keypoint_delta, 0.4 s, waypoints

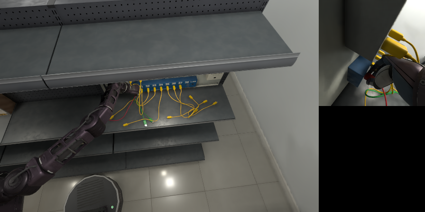R -169 858 616, -9 95 31, 99 4 16, 12, tips 8 28 104, 16 52 106, 0 52 106, -10 45 101, -23 45 91. Base. Camera 2001, -1 87 50, 100 1 0

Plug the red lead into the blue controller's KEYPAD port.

R499500499490500499516500505t504492500i502506500m502507499r500512501l500514501 B500500501
